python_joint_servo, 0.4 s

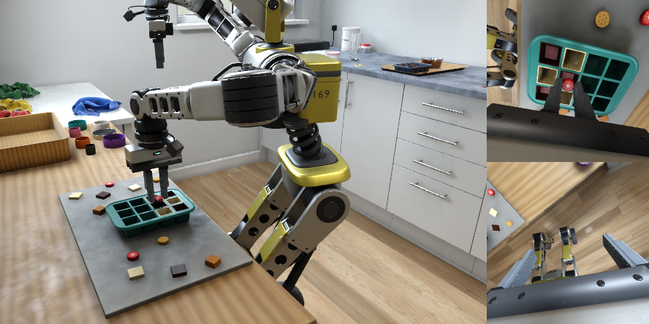R joints 140 48 -108 110 -53 98 -121, 353 -196 297, 0 0 -100, 0 -100 0, 110. L joints 109 64 -116 123 -87 79 -12, 363 259 69, 0 0 -100, 93 38 0, 20. Torso joints 340. Base. Camera 298 1092 480, -14 -91 -38, -99 16 -1
right.servo_j([2.440, 0.836, -1.893, 1.913, -0.927, 1.713, -2.114])
right.gripper.move(0.110)
left.servo_j([1.911, 1.118, -2.026, 2.139, -1.524, 1.373, -0.202])
left.gripper.move(0.020)
torso.move(0.340)
base.move(0.000, 0.000, 0.000)

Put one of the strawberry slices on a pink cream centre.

left.servo_j([1.883, 1.113, -2.037, 2.136, -1.553, 1.348, -0.198])
left.gripper.move(0.033)
